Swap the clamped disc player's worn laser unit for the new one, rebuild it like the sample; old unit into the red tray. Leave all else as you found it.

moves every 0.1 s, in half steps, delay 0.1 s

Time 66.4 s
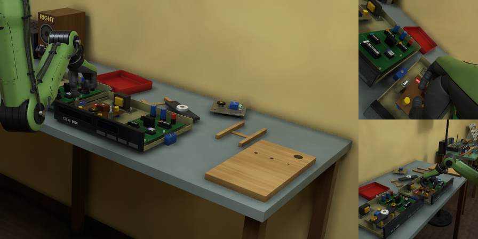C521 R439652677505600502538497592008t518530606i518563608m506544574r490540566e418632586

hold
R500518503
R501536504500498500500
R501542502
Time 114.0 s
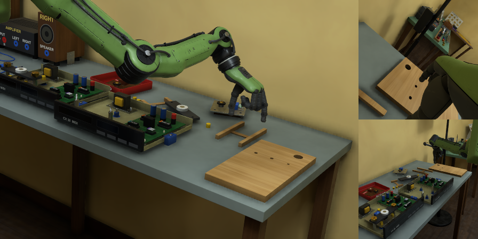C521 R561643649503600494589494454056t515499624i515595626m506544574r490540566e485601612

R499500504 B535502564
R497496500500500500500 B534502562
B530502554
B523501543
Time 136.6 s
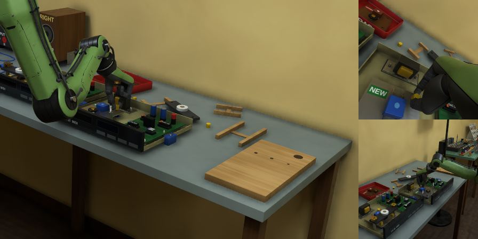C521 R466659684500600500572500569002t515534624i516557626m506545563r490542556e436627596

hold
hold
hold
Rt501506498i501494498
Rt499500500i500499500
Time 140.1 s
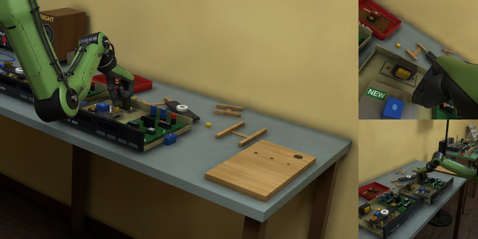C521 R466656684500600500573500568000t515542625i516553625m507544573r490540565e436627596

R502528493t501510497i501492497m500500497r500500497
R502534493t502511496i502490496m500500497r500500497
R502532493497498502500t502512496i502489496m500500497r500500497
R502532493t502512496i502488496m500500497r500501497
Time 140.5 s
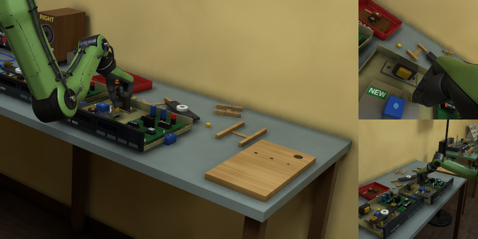C521 R466657684501600502572498569000t514543625i516554626m507544569r490540561e436627595

R504534492t502512496m500500497r500501497
hold
R506534491495502504500m500500497r500501498
hold
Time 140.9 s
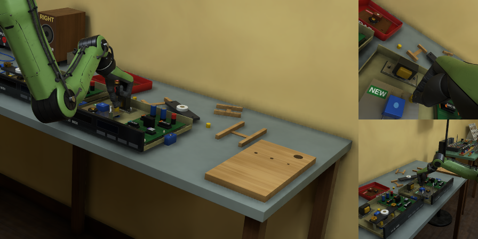C521 R466657684501600502572497569000t514544624i516554626m507544565r490541557e436627595

hold
Rm500501499r500501499
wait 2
R503516498t502510497i502490496m500500501r500500501
R501498502494502502500t501500499i500498498m500498503r500499504
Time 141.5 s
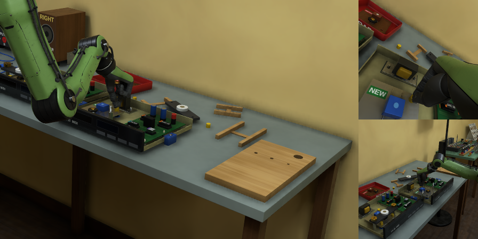C521 R466657684501600502572498569000t514544624i516554626m507545563r490543556e436627595

R501492502497504502500t501489500i499507499m500499507r500497507
R500488500t501486500i499511500r500499506
Rr500499506
R499494498t500493500m500500502
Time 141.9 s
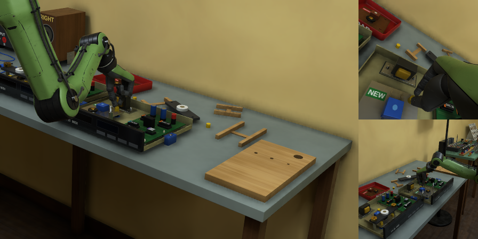C521 R466655684500600500574500568004t515533625i516561625m507544570r490541563e436627596

R500500500m499500502
R501504502m499500502r500500501
R500510500500498500500m500500502
R499514498m500500502
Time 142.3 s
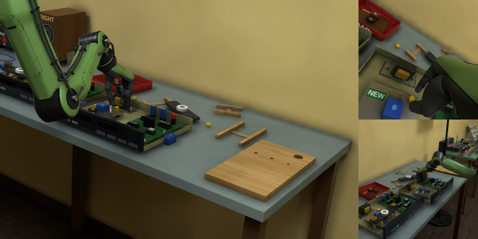C521 R466656684500600500574500568010t515529624i516565626m506544572r490540566e436627596

R499518498500498500500m500500502
R498518501500498500500
R500512500500498500500
R500504500
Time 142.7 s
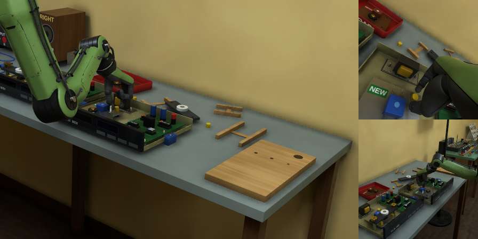C521 R466659684500600500572500569010t515529624i516565626m506543574r490540566e435627595

hold
hold
Rt500505500i500494500
hold
Rt500505500i501494500
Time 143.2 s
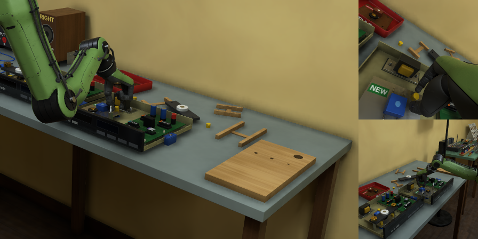C521 R466659684500600500572500569007t515531624i515562626m506543574r490540566e435627595

Rt499505500i500497500
Rt500502500i500499500
Rt500504499i500494498
Rt501508497i502489496m500500497r500500498
Rt501511496i502486495r500500497
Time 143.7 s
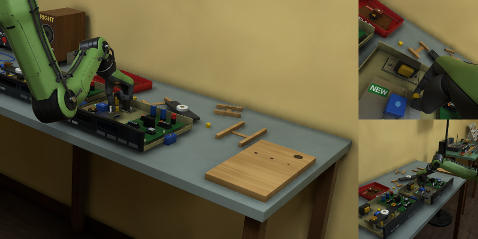C521 R466659684500600500572500569002t515534624i516559626m506544573r490540565e435627595

Rm500500497
R498498501i502488496m500500497r500500497
R498496501m500500497r500500497
R498494501m500500497
Rm500500497r500500497
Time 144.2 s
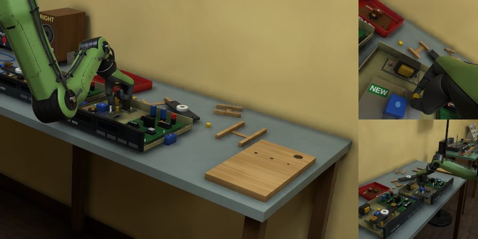C521 R466659684500600500572500569002t515535624i516559626m506544569r490540561e435627596

R499494498
Rm500500497r500501497
hold
Rm500500497r500501498
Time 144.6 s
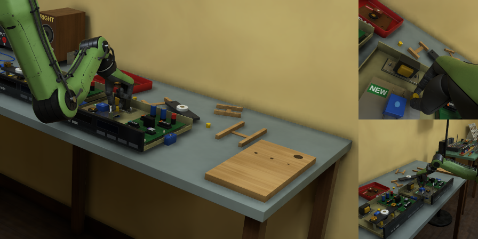C521 R466659684500600500572500569002t515535624i516559626m506544566r490541558e435627595

Rt501505498i501494498m500500499r500500499
R498496501t500499500i500499500m500500502r500499501
Rt500499500i500502500m500500502
Rt500498500i500503500
Rt500497500i499504500
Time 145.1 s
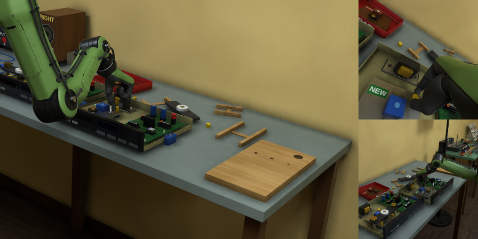C521 R466658684500600500572500569004t515533624i516560626m506544566r490541558e435627596

Rt500495500i499505500m500500502r500500502
Rm500498504r500500505
Rm500499504r500499506
Rm500499504r500500505
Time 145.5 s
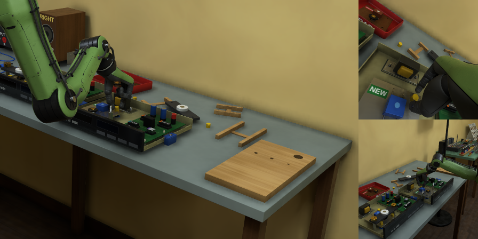C521 R466658684500600500572500569011t515528624i515565626m507544568r490540560e435627596

Rr500500503
R500496500m500500502
R500486500499500498500m500501502r500500501
R500476500r500500501
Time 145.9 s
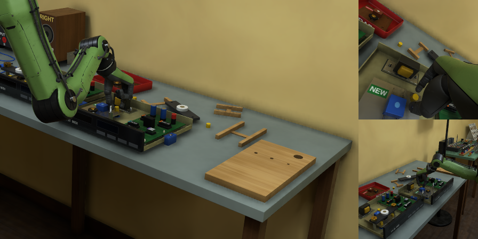C521 R466658684500600500572500569011t515528624i515566626m507543572r490540565e436627596

R499470498
R502464499500502497500
R506458501500502497500m499500501
R526460501499512498500
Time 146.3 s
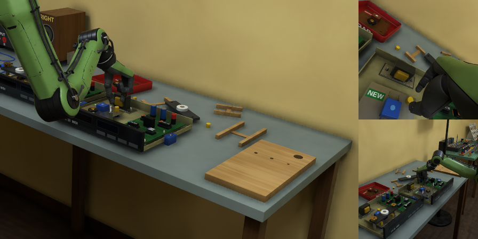C521 R466651684502600500573499568012t515528624i515566626m507543573r490540566e438626598

R558468501499526498500m500500501
R573480501499530498500
R563492498500526500500
R552496499500522500500
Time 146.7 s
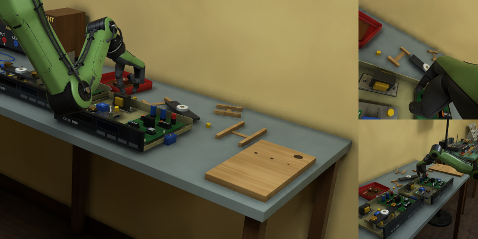C521 R478645684503600499584499555012t515528624i515566626m506543574r490540566e446622602

R549496499500522500500
R560498497500526500500
R579500496500532500500
R593500498500534500500
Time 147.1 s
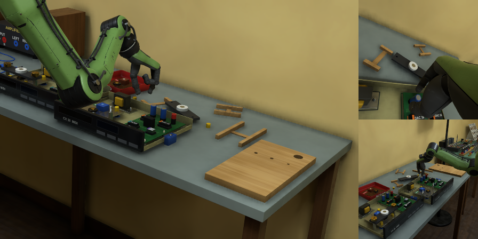C521 R490645684501600498592499538012t515528624i515566626m507543574r490540566e452617606

R598498497500532500500
R595498497502530499500
R595498497502526499500
R596500496502522499500
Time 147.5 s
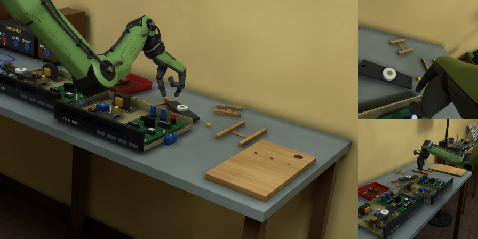C521 R509645684500600499598500517012t515528624i515566626m507543574r490540566e458612612

R596502496502518499500
R585514497502510499500
R566530496502500499500
R542542496502496499500
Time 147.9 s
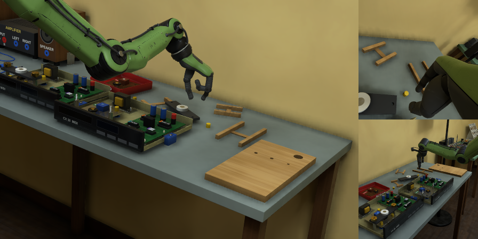C521 R531647684499600500600501504012t515528624i515566626m507543574r490540566e464602621

R518542497502492499500
R502532499
hold
R499502498500498500500
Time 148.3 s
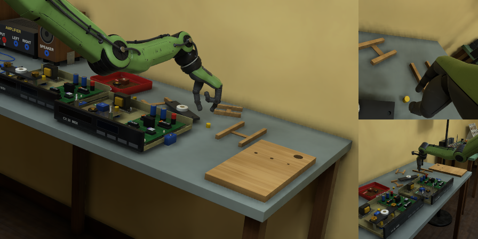C521 R535655683500600500600500508012t515528624i515566626m507543574r490540566e464602622

hold
R500500500
R500500500500500500500
R504510502500498500500
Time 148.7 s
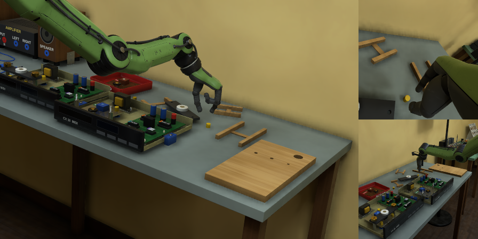C521 R535655683500600500600500508012t515528624i515566626m507543574r490540566e464602622

R512532503500492500500
R515544504500488500500
R510542503500490500500
R506534501500492500500
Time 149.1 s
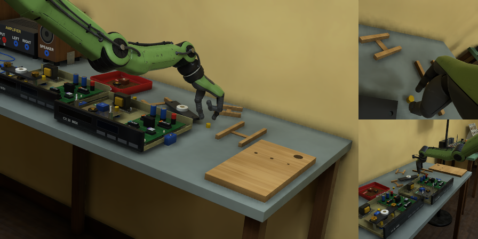C521 R537663684500600500599500515012t515528624i515566626m507543574r490540566e464601626

R503524500502494499500
R499516498500496500500
R497506500500498500500
hold
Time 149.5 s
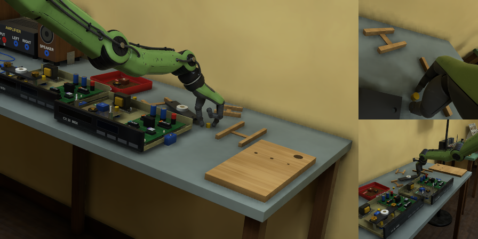C521 R537667684500600500598500518012t515528624i515566626m507543574r490540566e463600627

R500500500
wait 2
Rt500505500i501493500
hold
Ri501493499
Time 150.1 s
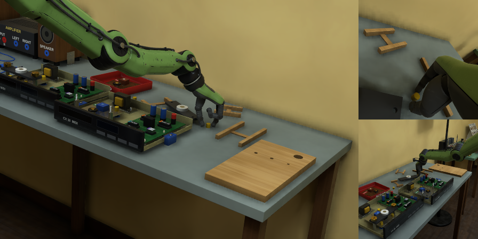C521 R537667684500600500598500518006t515531624i516561626m507543574r490540566e463600627

Rt500504500i501495499
Rt500502500i500498500
Rt500504499i500496499m500500499
Rt501507497i501491497m500500497r500500497
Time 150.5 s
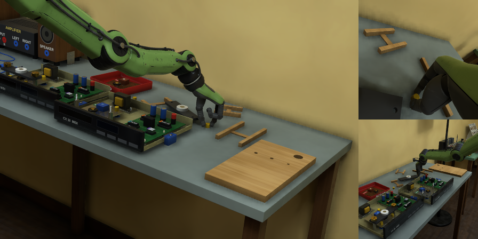C521 R537667684500600500598500518003t515533625i516559626m507543574r490540566e463600627

Rt501510496i502488495
R500494500i502489496m500500497r500500497
R500484500499500498500t501511497m500500497r500500497
R500472500498500497500m500500497r500500497
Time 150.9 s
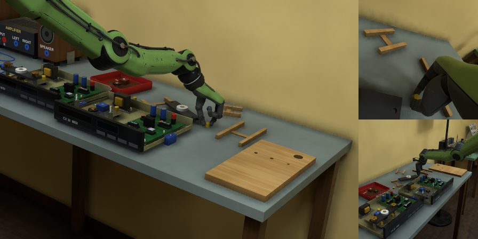C521 R538665684500600500598500518002t515533624i516557625m507544570r490540562e463600626

R497460500496500498500m500500497r500500497
R493442500495502496500
R484424499495502496500m500500497r500501497
R464424495495502496500
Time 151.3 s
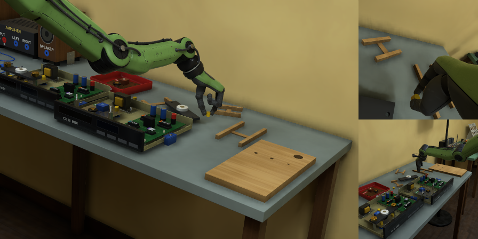C521 R536653684503600496598497518002t515533624i516557625m507544567r490540559e465602622

R436442488495502496500m500500497r500501498
R415466483
R404486482497498502500m500501498r500501499
R398498481497494502500
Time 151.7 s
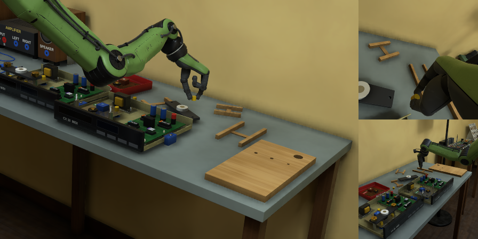C521 R522644681505600494598496517002t515533624i516557625m507544565r490541557e463607614

R398502481497488502500
R398504481497484502500
R397504482498478504500
R397504482498474501500
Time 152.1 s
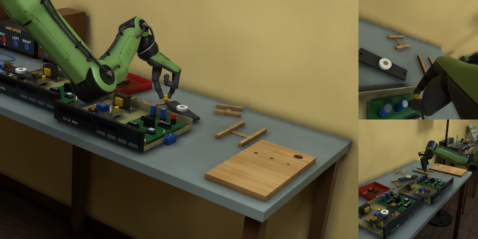C521 R497644675505600493596497529003t515533624i516557625m507545564r490542556e456615600

R397504482498468501500
R408504484497468502500
R427504489497474502500
R442504493500478503500
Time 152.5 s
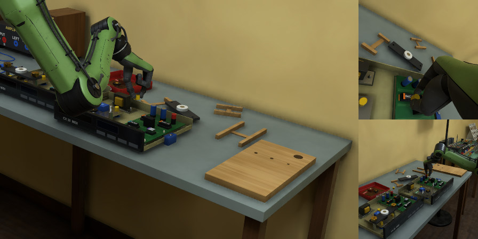C521 R479644671506600493587498550003t515533624i516557625m507545564r490542556e449620592

R448504494498480501500
R447502492498478501500
R446504491498478501500
R447504489498478501500
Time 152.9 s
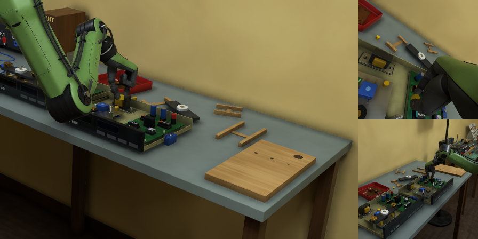C521 R467645669506600493578499563003t515533624i516557625m507545564r490542556e444623587

R448502491500478500500
R450512490500476500500
R451526491498474501500
R462536493498478501500
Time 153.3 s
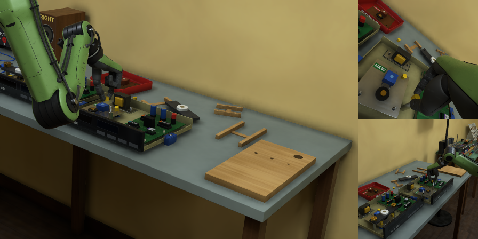C521 R458646667507600494566500575003t515533624i516557625m507545564r490542556e439625583

R483540498500486500500
R494538499500492500500
R498530501500494500500
R498518501
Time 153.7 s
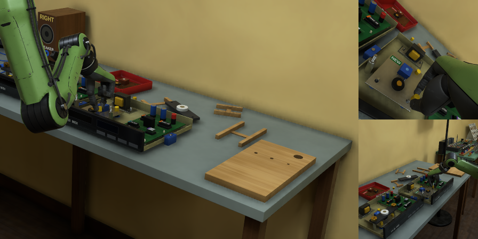C521 R455654666508600494558500581003t515533624i516557625m507545564r490542556e433626578

R498506501
hold
R500500500
Rt502511497m500500499r500501499
R500502500
